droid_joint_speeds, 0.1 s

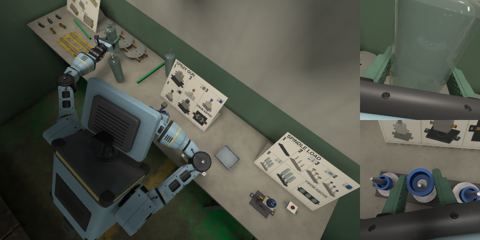R joints 122 15 -75 115 -126 95 76, 508 35 195, 64 22 -74, 32 -95 0, 38. L joints 118 67 -101 49 -99 -11 17, 713 725 193, 97 26 -1, 26 -97 1, 73. Torso joints 335. Base. Camera 134 -333 1190, 37 24 -90, 66 -74 7

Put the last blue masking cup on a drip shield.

[-0.09, -0.03, -0.10, 0.03, -0.14, -0.02, 0.07, 0.74, 0.01, 0.00, -0.02, -0.01, -0.03, -0.01, 0.05, 0.43, 0.000, 0.000, 0.000, 0.00]
